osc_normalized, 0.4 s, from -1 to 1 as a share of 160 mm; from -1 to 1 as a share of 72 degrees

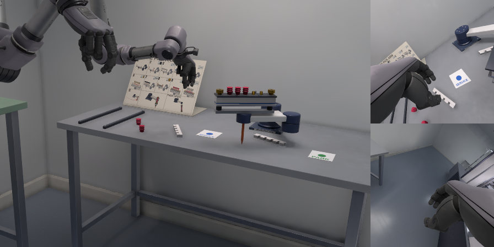R 480 -320 408, 0 1 -100, 100 -1 0, 32, tips 15 23 124, 23 71 125, 5 71 125, -11 40 66, -27 37 59. L 347 425 232, 0 0 -100, 8 -100 0, 38, tips 15 -21 124, 23 -73 125, 5 -73 125, -11 -40 66, -27 -37 59. Base. Camera 1105 -1107 564, -43 86 -28, 89 45 3

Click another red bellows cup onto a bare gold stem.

[0.000, 0.000, 0.000, 0.000, 0.000, 0.000, 0.32, 0.000, 0.000, 0.000, 0.000, 0.000, 0.000, 0.000, 0.000, 0.000, 0.000, 0.000, 0.000, 0.000, 0.000, 0.000, -0.520, -0.082, -0.250, -0.002, -0.001, -0.025, 0.21, 0.000, 0.000, 0.000, 0.000, 0.000, 0.000, 0.000, 0.000, 0.000, 0.000, 0.000, 0.000, 0.000, 0.000, 0.000, 0.000, 0.000, 0.000]
